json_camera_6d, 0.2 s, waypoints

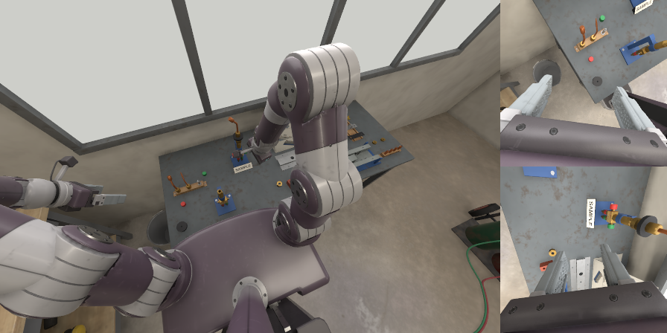R 22 -42 729, -12 22 97, -52 -85 13, 52. L -472 93 578, 19 16 97, 94 26 -23, 94. Base. Camera 1726, 0 -50 -86
{"right": {"position": [0.022, -0.042, 0.729], "rotation": [-0.848, 0.486, -0.211, -0.517, -0.846, 0.129], "gripper": 0.052}, "left": {"position": [-0.472, 0.093, 0.578], "rotation": [0.289, -0.952, 0.103, 0.937, 0.259, -0.232], "gripper": 0.094}, "base": [0.000, 0.000, 0.000]}

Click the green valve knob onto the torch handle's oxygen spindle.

{"right": {"position": [-0.029, -0.035, 0.762], "rotation": [-0.604, 0.748, -0.277, -0.782, -0.622, 0.026], "gripper": 0.052}, "left": {"position": [-0.473, 0.093, 0.578], "rotation": [0.289, -0.952, 0.102, 0.937, 0.259, -0.234], "gripper": 0.094}, "base": [0.000, 0.000, 0.000]}
